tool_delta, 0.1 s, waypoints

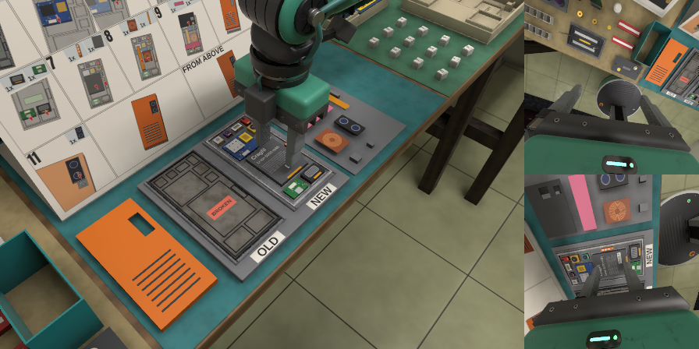R 24 417 401, 0 100 0, 73 -1 -69, 44. L -194 233 47, 0 100 0, 49 0 87, 110. Camera 467, 1 77 64, 100 -1 0

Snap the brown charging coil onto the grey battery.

R521508500500500500505 L500500500
